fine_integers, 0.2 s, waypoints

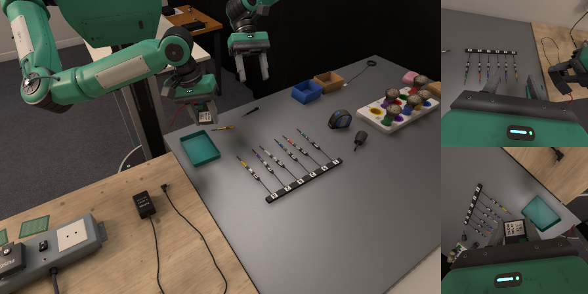R 592 178 182, 17 22 -96, -50 -82 -28, 43. L 530 344 248, 75 -9 -66, -3 -99 10, 59. Camera 1120 52 630, -66 21 -72, 32 95 -2
59243,17757,18250,-27684,7797,-1551,4343,52997,34418,24815,27699,212,12474,5949

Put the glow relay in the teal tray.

57341,16826,17250,-28777,5155,-5034,3356,53071,34414,24694,27681,436,12444,5949
